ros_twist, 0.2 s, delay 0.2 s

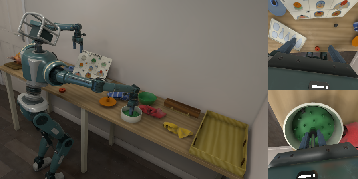R 470 -590 45, 0 -1 -100, 93 37 -1, 26. L 449 173 337, 0 0 -100, 0 -100 0, 110. Base. Camera -538 -1460 941, 67 58 -46, 70 -70 13

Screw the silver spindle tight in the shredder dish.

right_twist: {linear: {x: 0.000, y: 0.000, z: -0.008}, angular: {x: -0.01, y: -0.02, z: -2.07}}
right_gripper: {position: 0.000}
left_twist: {linear: {x: 0.000, y: 0.000, z: 0.000}, angular: {x: 0.00, y: 0.00, z: 0.00}}
left_gripper: {position: 0.110}
cmd_vel: {linear: {x: 0.000, y: 0.000}, angular: {z: 0.00}}
